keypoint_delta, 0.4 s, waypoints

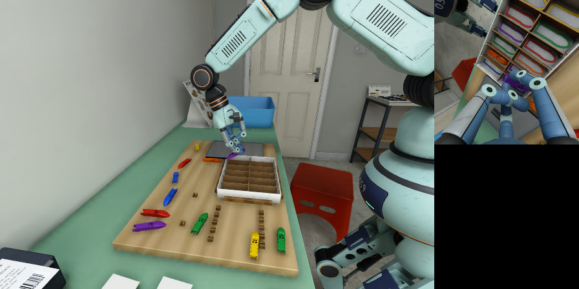R 76 272 623, 45 89 -8, -88 45 15, 22, tips 0 27 106, 15 6 150, -13 6 150. Base. Camera 1181, -1 39 92, 100 2 0

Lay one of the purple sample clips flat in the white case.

R508504500488506502512494498t500500499i495499498m506499498 B500500500
